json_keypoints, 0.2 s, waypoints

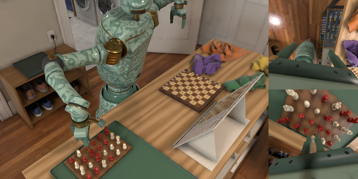R 259 -665 850, 0 0 -100, 50 -86 0, 16. L 263 428 947, 1 0 -100, 89 -46 1, 110. Base. Camera 742 -1084 1630, -38 67 -64, 88 47 -3
{"right": {"points": [259.2, -665.8, 969.7, 249.6, -649.7, 849.8, 267.9, -681.2, 849.6]}, "left": {"points": [261.9, 428.2, 1066.6, 320.1, 397.7, 947.0, 205.0, 458.2, 946.3]}, "base": [0.0, 0.0, 0.000]}

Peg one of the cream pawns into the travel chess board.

{"right": {"points": [281.6, -629.7, 984.3, 275.8, -620.2, 864.4, 286.0, -637.8, 864.2]}, "left": {"points": [262.0, 428.5, 1066.5, 320.1, 398.0, 946.9, 205.0, 458.4, 946.2]}}
